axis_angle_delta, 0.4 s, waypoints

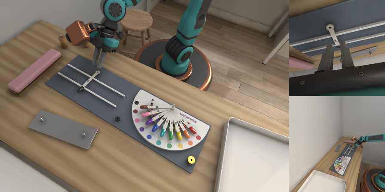R 473 -352 76, 53 -20 -82, 36 93 1, 16. Camera 959 -98 653, -55 -5 -84, -20 98 7

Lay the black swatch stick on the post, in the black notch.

position: 1.8 -1.5 -4.9; rotation: -0.17 -0.01 0.99 1.5
